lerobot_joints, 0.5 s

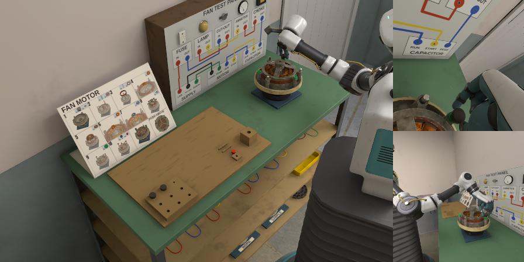R joints 26 49 86 16 -90 56, 470 -619 155, 2 0 -100, 42 -91 1, 3, tips -5 34 120, 18 59 124, 6 45 63, -10 42 56, -22 42 51. Torso joints 345. Base. Camera 94 905 1098, 36 -65 -67, -89 -44 -4
{"j1.pos": 26.2, "j2.pos": 49.4, "j3.pos": 85.8, "j4.pos": 15.6, "j5.pos": -90.5, "j6.pos": 55.8, "grip.pos": 3, "thumb_x.pos": -5.2, "thumb_y.pos": 34.4, "thumb_z.pos": 120.4, "index_x.pos": 17.7, "index_y.pos": 59.3, "index_z.pos": 124.4, "middle_x.pos": 6.3, "middle_y.pos": 45.1, "middle_z.pos": 62.6, "ring_x.pos": -10.2, "ring_y.pos": 42.2, "ring_z.pos": 56.1, "little_x.pos": -21.9, "little_y.pos": 41.7, "little_z.pos": 50.6, "t1.pos": 344.5, "forward.pos": 0.0, "left.pos": 0.0, "turn_left.pos": 0.0}

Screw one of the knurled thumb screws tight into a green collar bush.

{"j1.pos": 26.3, "j2.pos": 49.5, "j3.pos": 85.5, "j4.pos": 15.9, "j5.pos": -90.5, "j6.pos": 55.2, "grip.pos": 19, "thumb_x.pos": 13.5, "thumb_y.pos": 24.5, "thumb_z.pos": 124.2, "index_x.pos": 15.6, "index_y.pos": 69.2, "index_z.pos": 125.5, "middle_x.pos": 6.3, "middle_y.pos": 44.4, "middle_z.pos": 71.3, "ring_x.pos": -10.1, "ring_y.pos": 41.3, "ring_z.pos": 61.9, "little_x.pos": -21.5, "little_y.pos": 39.9, "little_z.pos": 56.5, "t1.pos": 344.5, "forward.pos": 0.0, "left.pos": 0.0, "turn_left.pos": 0.0}
